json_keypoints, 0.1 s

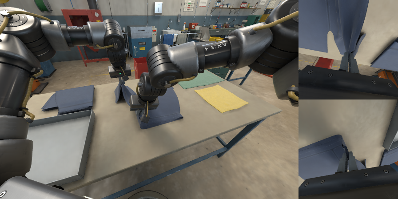R 445 133 936, 21 33 -92, -46 86 21, 6. L 635 296 977, 36 19 -91, -48 88 0, 5. Base. Head 12 40. Camera 133 18 1294, 75 16 -64, 21 -98 0
{"right": {"points": [419.0, 92.9, 1046.0, 450.6, 121.7, 933.1, 438.5, 144.3, 938.6]}, "left": {"points": [591.9, 272.6, 1087.1, 628.9, 306.5, 977.4, 640.8, 284.8, 977.5]}, "base": [0.0, 0.0, 0.000], "head": [0.209, 0.698]}

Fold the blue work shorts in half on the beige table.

{"right": {"points": [415.7, 104.7, 1045.8, 446.5, 134.3, 932.9, 433.8, 156.6, 938.4]}, "left": {"points": [584.0, 289.1, 1086.9, 619.8, 324.5, 977.2, 632.8, 302.1, 977.3]}, "base": [0.0, 0.0, -0.019], "head": [0.211, 0.698]}
